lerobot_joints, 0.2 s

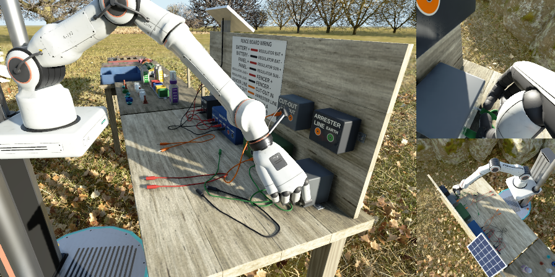R joints 16 56 80 144 -17 -76, 815 -213 28, 32 30 -90, 35 -92 -19, 0, tips 22 53 155, 26 82 157, 9 64 91, -14 60 81, -32 59 74. Torso joints 591. Base. Camera 520 -806 495, 6 91 -42, 100 -7 0
{"j1.pos": 16.0, "j2.pos": 56.0, "j3.pos": 79.5, "j4.pos": 143.9, "j5.pos": -17.4, "j6.pos": -75.8, "grip.pos": 0, "thumb_x.pos": 22.4, "thumb_y.pos": 52.7, "thumb_z.pos": 154.5, "index_x.pos": 25.6, "index_y.pos": 82.3, "index_z.pos": 157.4, "middle_x.pos": 9.5, "middle_y.pos": 63.6, "middle_z.pos": 90.8, "ring_x.pos": -14.4, "ring_y.pos": 60.5, "ring_z.pos": 81.2, "little_x.pos": -32.0, "little_y.pos": 59.1, "little_z.pos": 73.9, "t1.pos": 590.7, "forward.pos": 0.0, "left.pos": 0.0, "turn_left.pos": 0.0}

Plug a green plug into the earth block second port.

{"j1.pos": 16.0, "j2.pos": 56.1, "j3.pos": 79.6, "j4.pos": 143.7, "j5.pos": -17.3, "j6.pos": -75.8, "grip.pos": 4, "thumb_x.pos": 23.4, "thumb_y.pos": 45.7, "thumb_z.pos": 154.5, "index_x.pos": 24.6, "index_y.pos": 89.3, "index_z.pos": 156.5, "middle_x.pos": 9.5, "middle_y.pos": 62.6, "middle_z.pos": 95.8, "ring_x.pos": -14.4, "ring_y.pos": 59.5, "ring_z.pos": 84.2, "little_x.pos": -31.0, "little_y.pos": 59.1, "little_z.pos": 75.9, "t1.pos": 590.7, "forward.pos": 0.1, "left.pos": -0.1, "turn_left.pos": 0.0}
